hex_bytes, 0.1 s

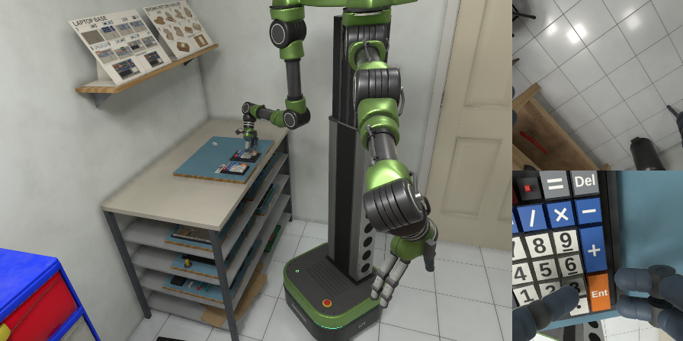R -105 854 1737, 5 99 12, 37 -13 92, 26, tips 0 -22 129, 12 21 130, -12 21 130. L 254 572 495, 0 100 1, 87 0 49, 126, tips 0 75 145, 12 -74 147, -12 -74 147. Base. Camera 906, -5 49 87, 100 10 0

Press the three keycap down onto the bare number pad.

7F57FD838800800800CC7800800800800800800800800800800800800800800800000800800800800800800800800800800800800
